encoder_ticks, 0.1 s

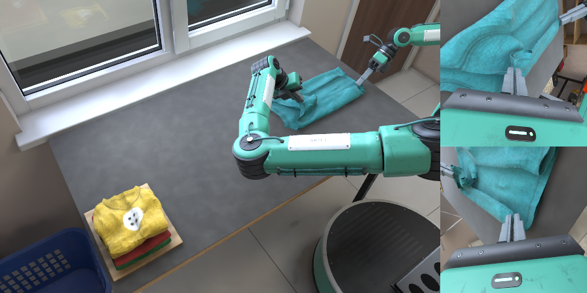R joints 63 56 -81 110 104 -49 21, 518 -137 36, 0 70 -72, 34 -67 -66, 4. L joints 64 46 -73 93 114 -73 -4, 560 139 55, -26 -64 -72, -58 -50 65, 3. Torso joints 504. Base. Camera -70 910 921, 53 -36 -77, -55 -84 2
2769,2682,1128,3302,3229,1485,2284,4,2779,2566,1214,3110,3340,1215,2003,3,504,0,0,2048

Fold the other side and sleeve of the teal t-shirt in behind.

2783,2677,1108,3287,3248,1493,2371,6,2790,2541,1200,3060,3353,1186,2059,0,504,0,0,2048
